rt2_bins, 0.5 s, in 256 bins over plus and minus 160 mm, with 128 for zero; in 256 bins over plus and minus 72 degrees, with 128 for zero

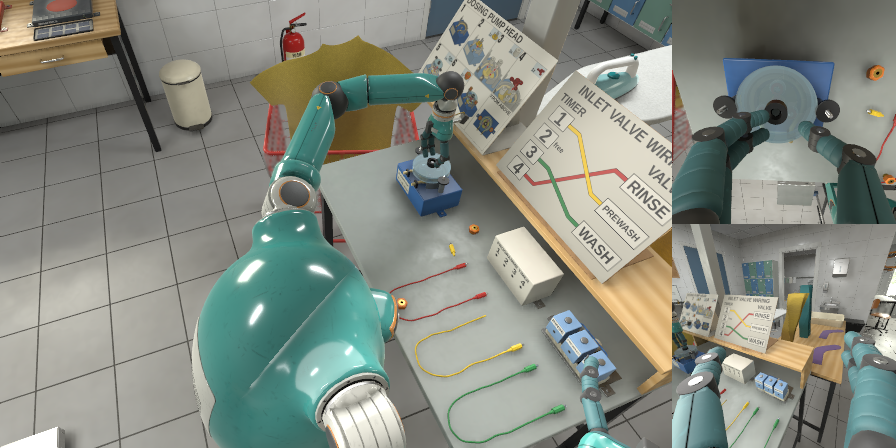R 376 -366 427, 88 47 -7, 48 -88 4, 126, tips 0 -75 146, 12 74 147, -12 74 147. L 520 422 157, -1 1 -100, 0 -100 -1, 32, tips 0 25 146, 12 -24 146, -12 -24 147. Base. Camera -79 -435 1050, 21 61 -76, 94 -34 -1

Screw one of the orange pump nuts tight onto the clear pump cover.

0 128 128 128 128 128 128 0 128 128 128 128 128 128 128 128 128 79 58 126 128 128 172 190 128 128 128 128 128 128 128 128 128 128 128 128
